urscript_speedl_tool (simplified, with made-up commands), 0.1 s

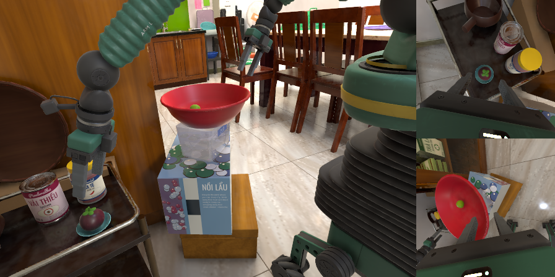R 137 192 964, -43 87 -26, 74 50 45, 45. L -298 316 451, -36 93 2, 5 0 100, 74. Base. Camera 920, -3 45 89, 100 7 0

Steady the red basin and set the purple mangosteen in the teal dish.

right: speedl(in_tool([0.000, 0.003, -0.002, 0.00, 0.00, 0.00]), a=5)
right: rq_move(150)
left: speedl(in_tool([0.000, 0.000, 0.000, 0.00, 0.00, 0.00]), a=5)
left: rq_move(83)
set_base([0.000, 0.000, 0.00])
